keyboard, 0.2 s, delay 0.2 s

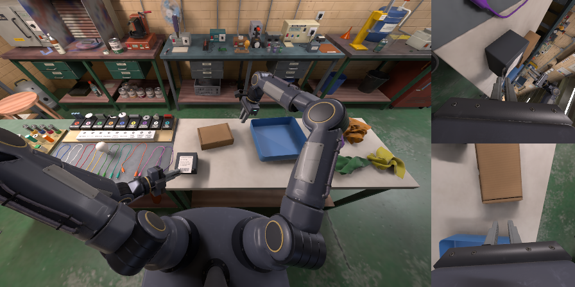R 146 555 566, -23 97 -6, -23 0 97, 20. L -174 609 277, 70 42 57, -1 -80 60, 6. Base. Head 0 54. Camera 690, 0 81 59, 100 0 0

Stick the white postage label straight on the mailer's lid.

L> x6
